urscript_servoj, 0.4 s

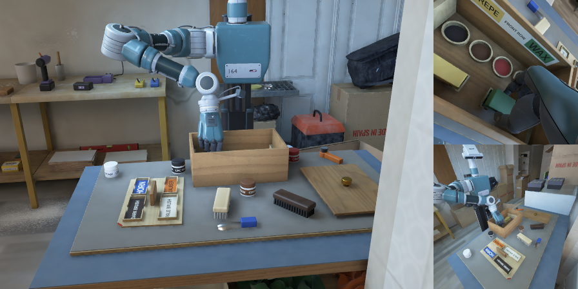R joints 102 43 -119 122 -118 62 -99, 448 -76 57, -26 -3 -97, 96 13 -26, 18, tips 15 24 124, 15 70 125, 6 45 63, -10 43 56, -22 42 51. Torso joints 712. Base. Camera 1640 -23 557, -93 -4 -36, -3 100 -2
servoj([1.7735, 0.7425, -2.0760, 2.1374, -2.0553, 1.0842, -1.7296])
rq_move(207)
set_thumb([0.015, 0.024, 0.124])
set_index([0.015, 0.070, 0.125])
set_middle([0.006, 0.045, 0.063])
set_ring([-0.010, 0.043, 0.056])
set_little([-0.022, 0.042, 0.051])
set_torso([0.712])
set_base([0.000, 0.000, 0.0000])

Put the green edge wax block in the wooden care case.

servoj([1.7516, 0.7381, -2.0833, 2.1296, -2.0834, 1.0750, -1.7185])
rq_move(248)
set_thumb([0.016, 0.038, 0.121])
set_index([0.017, 0.056, 0.122])
set_middle([0.006, 0.045, 0.062])
set_ring([-0.011, 0.043, 0.056])
set_little([-0.022, 0.042, 0.050])
